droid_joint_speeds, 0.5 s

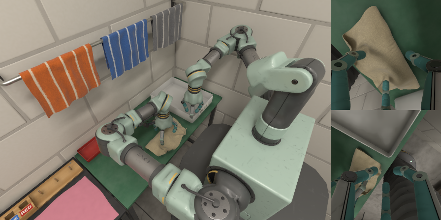R joints 113 48 -117 135 -111 86 57, 357 -214 944, 0 0 -100, -100 0 0, 39, tips 0 -28 146, 23 14 147, -24 14 146. L joints 86 5 -99 98 -125 98 64, 423 -61 862, 0 0 -100, 100 0 0, 96, tips 0 56 146, 49 -29 147, -48 -28 147. Torso joints 348. Base. Camera 49 362 1625, 45 -53 -72, -78 -62 -3

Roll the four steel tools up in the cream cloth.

[0.00, 0.00, 0.00, 0.00, 0.00, 0.00, 0.00, 0.72, 0.000, 0.000, 0.000, 0.000, 0.000, 0.000, 0.000, 0.000, 0.000, 0.02, 0.00, 0.01, 0.01, 0.02, 0.02, 0.00, 0.32, 0.000, 0.000, 0.000, 0.000, 0.000, 0.000, 0.000, 0.000, 0.000, 0.000, 0.000, 0.000, 0.000]
